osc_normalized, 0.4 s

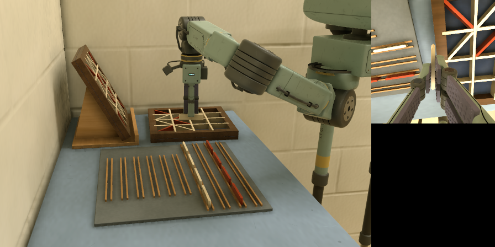R 537 -241 925, 0 0 -100, -35 -94 0, 5. Base. Camera 956 851 1281, -33 -89 -32, -94 34 0

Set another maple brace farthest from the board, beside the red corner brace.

[-0.077, -0.459, -0.022, -0.005, 0.006, 0.445, 1.00, 0.000, 0.000, 0.000]
